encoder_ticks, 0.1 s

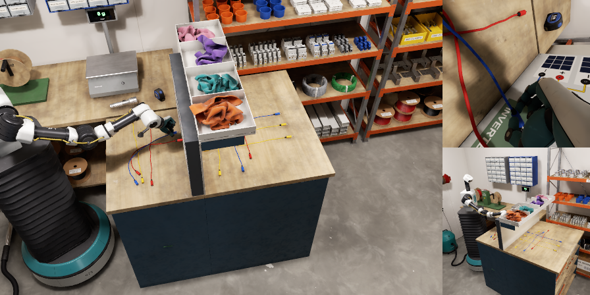R joints 52 13 50 25 -64 -93, 701 -365 92, 47 -46 -76, 42 87 -26, 1, tips 20 35 106, 19 57 108, 6 45 62, -10 44 56, -22 42 51. Torso joints 408. Base. Camera -52 -1787 1691, 41 54 -73, 78 -62 -3
2637,2199,2616,2327,1315,993,1,20,35,106,19,57,108,6,45,62,-10,44,56,-22,42,51,408,0,0,2048

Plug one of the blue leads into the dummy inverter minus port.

2705,2204,2506,2348,1302,971,0,21,48,99,21,46,101,6,45,62,-10,44,55,-22,42,51,408,0,0,2048
